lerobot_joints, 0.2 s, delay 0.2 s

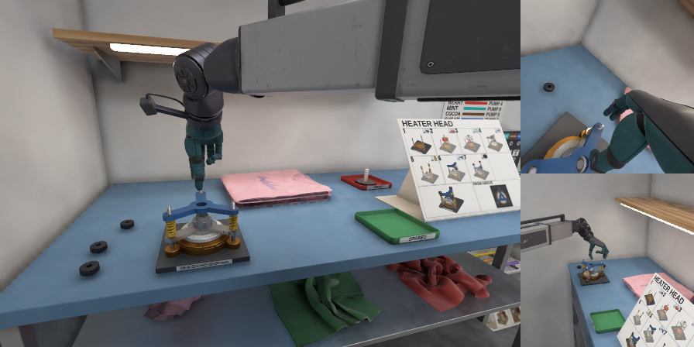R joints -45 89 137 -26 -62 47, 593 460 140, -1 -1 -100, 100 8 -1, 62, tips 15 8 122, 24 85 123, 6 86 123, -8 31 78, -19 32 70. Torso joints 715. Base. Camera 72 425 291, 95 -18 -26, -18 -98 2
{"j1.pos": -44.9, "j2.pos": 88.8, "j3.pos": 137.5, "j4.pos": -25.9, "j5.pos": -62.4, "j6.pos": 47.1, "grip.pos": 67, "thumb_x.pos": 15.2, "thumb_y.pos": 8.2, "thumb_z.pos": 122.0, "index_x.pos": 23.7, "index_y.pos": 84.8, "index_z.pos": 123.0, "middle_x.pos": 6.2, "middle_y.pos": 86.0, "middle_z.pos": 123.0, "ring_x.pos": -8.4, "ring_y.pos": 31.1, "ring_z.pos": 78.3, "little_x.pos": -18.6, "little_y.pos": 32.3, "little_z.pos": 70.4, "t1.pos": 714.9, "forward.pos": 0.0, "left.pos": 0.0, "turn_left.pos": 0.0}

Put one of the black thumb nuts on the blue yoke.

{"j1.pos": -46.4, "j2.pos": 89.6, "j3.pos": 184.0, "j4.pos": -24.0, "j5.pos": -61.2, "j6.pos": 42.5, "grip.pos": 55, "thumb_x.pos": 15.2, "thumb_y.pos": 14.1, "thumb_z.pos": 121.5, "index_x.pos": 23.7, "index_y.pos": 76.8, "index_z.pos": 122.9, "middle_x.pos": 6.2, "middle_y.pos": 78.5, "middle_z.pos": 122.4, "ring_x.pos": -8.4, "ring_y.pos": 30.7, "ring_z.pos": 76.3, "little_x.pos": -17.6, "little_y.pos": 32.3, "little_z.pos": 69.4, "t1.pos": 714.8, "forward.pos": 0.0, "left.pos": 0.0, "turn_left.pos": 0.0}
